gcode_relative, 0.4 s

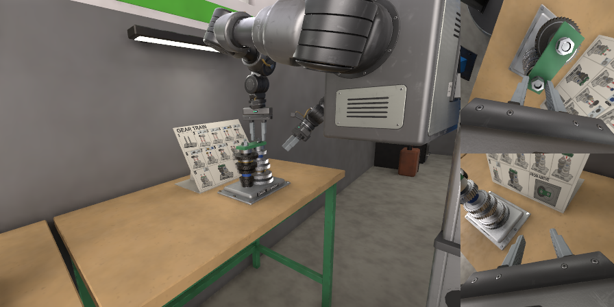R 568 -226 133, 43 57 -71, 80 -60 0, 51. L 531 -8 212, 0 0 -100, 88 47 1, 34. Base. Camera -150 630 358, 79 -57 -22, -60 -80 -6

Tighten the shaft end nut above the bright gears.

T2 G91 G1 X-0.1 Y0.3 Z-0.2 A0.0 B0.0 C6.6 S0.0
